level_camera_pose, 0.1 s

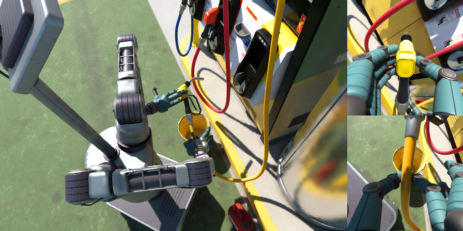R -117 1632 683, -17 69 70, 96 -5 29, 0, tips 0 -14 232, 37 124 232, 0 7 234, -37 124 232. L -179 1449 961, 76 30 57, 52 -80 -28, 48, tips 0 41 231, 37 -29 234, 0 -36 235, -37 -31 235. Camera 2184, -14 87 47, 99 16 0
R471908421483569570596495529000t500500500i500500500m500500500r500500500 L455862490576530557552420472048t500500500i500500500m500500500r500500500

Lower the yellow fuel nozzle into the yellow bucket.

R471914419483569570596495528000t500522489m500468482r500501500 L455867491576530557552420472033t500479493i500511497m500513496r500515495
